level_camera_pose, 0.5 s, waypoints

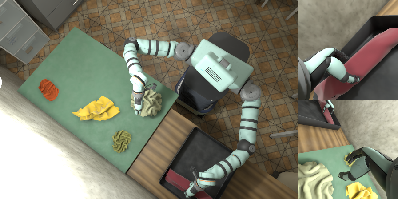R -63 1082 227, 0 100 0, -17 0 -98, 40, tips 13 13 104, 18 66 105, 4 66 105. L 211 1222 -218, -1 100 -2, 57 2 82, 41, tips 13 -4 104, 18 -56 106, 4 -58 106. Base. Camera 1245, -1 97 25, 100 1 0
R484771307500600500483500402040t500500500i500500500m500500500 L553806196499600498557502582041t500500500i500500500m500500500 B500500500

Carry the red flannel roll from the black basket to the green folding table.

L553806196499600498557502582025t501482499i500510497m500507497
